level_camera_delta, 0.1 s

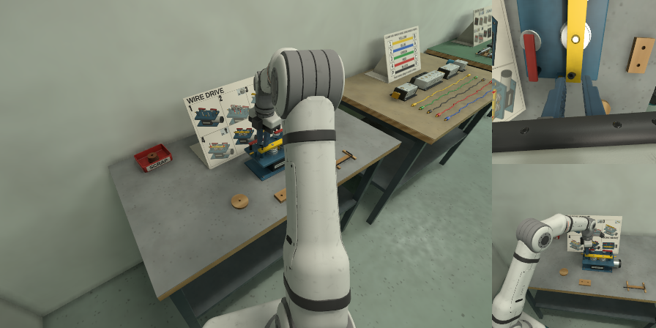R 63 534 686, 0 100 0, 67 0 -74, 20. Base. Camera 696, 0 69 73, 100 0 0

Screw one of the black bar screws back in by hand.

R500506500500500500496
